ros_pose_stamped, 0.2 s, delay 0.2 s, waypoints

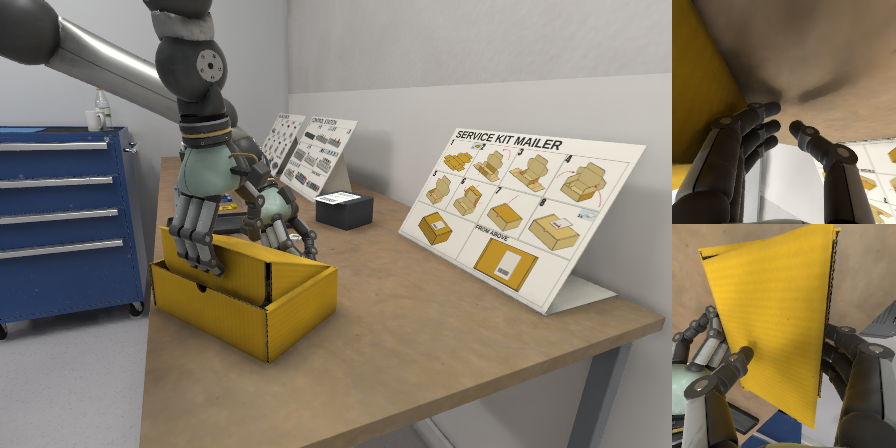R 526 -14 118, 17 1 -99, -98 -12 -17, 75, tips 0 -45 145, 23 47 146, 0 47 147, -23 47 147. L 681 -12 40, 5 -65 -76, 100 9 -1, 9, tips 0 15 145, 23 -13 147, 0 -12 146, -23 -13 147. Base. Camera 235 -429 310, 75 59 -31, 62 -78 3
right_pose: {position: {x: 0.5264, y: -0.0142, z: 0.1181}, orientation: {x: -0.745, y: 0.662, z: -0.059, w: 0.061}}
right_gripper: {position: 0.0747}
right_thumb: {thumb_x: 0.0000, thumb_y: -0.0451, thumb_z: 0.1451}
right_index: {index_x: 0.0230, index_y: 0.0472, index_z: 0.1464}
right_middle: {middle_x: 0.0000, middle_y: 0.0473, middle_z: 0.1469}
right_ring: {ring_x: -0.0230, ring_y: 0.0467, ring_z: 0.1467}
left_pose: {position: {x: 0.6810, y: -0.0119, z: 0.0400}, orientation: {x: 0.632, y: 0.693, z: -0.235, w: 0.253}}
left_gripper: {position: 0.0092}
left_thumb: {thumb_x: 0.0000, thumb_y: 0.0153, thumb_z: 0.1451}
left_index: {index_x: 0.0230, index_y: -0.0126, index_z: 0.1469}
left_middle: {middle_x: 0.0000, middle_y: -0.0116, middle_z: 0.1463}
left_ring: {ring_x: -0.0230, ring_y: -0.0133, ring_z: 0.1467}
base: {forward: 0.0000, left: 0.0000, turn_left: 0.000}

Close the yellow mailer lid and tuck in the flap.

right_pose: {position: {x: 0.5185, y: -0.0152, z: 0.1060}, orientation: {x: -0.742, y: 0.662, z: -0.070, w: 0.076}}
right_gripper: {position: 0.0703}
right_thumb: {thumb_x: 0.0000, thumb_y: -0.0454, thumb_z: 0.1453}
right_index: {index_x: 0.0230, index_y: 0.0419, index_z: 0.1469}
right_middle: {middle_x: 0.0000, middle_y: 0.0431, middle_z: 0.1471}
right_ring: {ring_x: -0.0230, ring_y: 0.0417, ring_z: 0.1467}
left_pose: {position: {x: 0.6798, y: -0.0128, z: 0.0396}, orientation: {x: 0.632, y: 0.694, z: -0.234, w: 0.254}}
left_gripper: {position: 0.0119}
left_thumb: {thumb_x: 0.0000, thumb_y: 0.0149, thumb_z: 0.1450}
left_index: {index_x: 0.0230, index_y: -0.0134, index_z: 0.1470}
left_middle: {middle_x: 0.0000, middle_y: -0.0137, middle_z: 0.1469}
left_ring: {ring_x: -0.0230, ring_y: -0.0129, ring_z: 0.1466}
base: {forward: 0.0001, left: 0.0002, turn_left: 0.000}
